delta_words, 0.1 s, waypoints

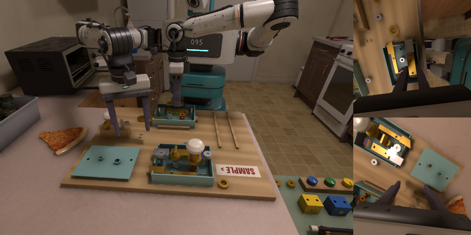R -138 343 477, 1 100 0, -96 1 -29, 81. L 3 349 671, 1 100 0, 8 0 100, 25. Base. Camera 1331, 0 53 85, 100 0 0

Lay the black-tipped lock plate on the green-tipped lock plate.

R left 48 down 21 near 72 cw 25 tipleft 1 L left 6 down 12 away 1 tipleft 1 close 10 B500500500
